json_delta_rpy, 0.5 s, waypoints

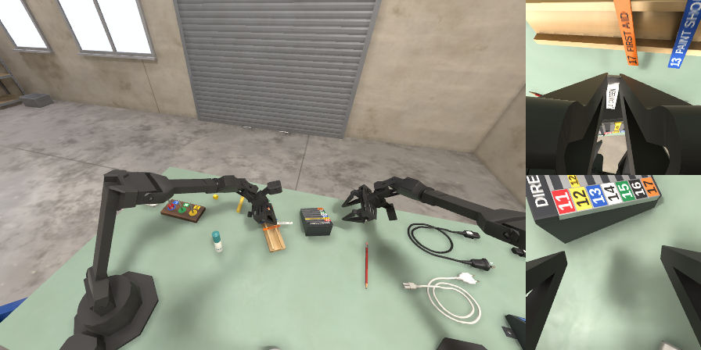R 490 -197 82, 4 58 -81, 99 -10 -2, 66. L 416 62 60, -3 -64 -77, 96 20 -20, 8. Camera -76 16 680, 77 15 -63, 19 -98 0

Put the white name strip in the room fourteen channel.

{"right": {"position": {"x": 0.0, "y": 0.0, "z": -0.1}, "rotation": {"roll": 0.1, "pitch": -0.1, "yaw": 0.0}}, "left": {"position": {"x": 57.6, "y": -18.8, "z": -4.3}, "rotation": {"roll": -4.2, "pitch": 7.7, "yaw": -8.8}, "grip": 0.05}}
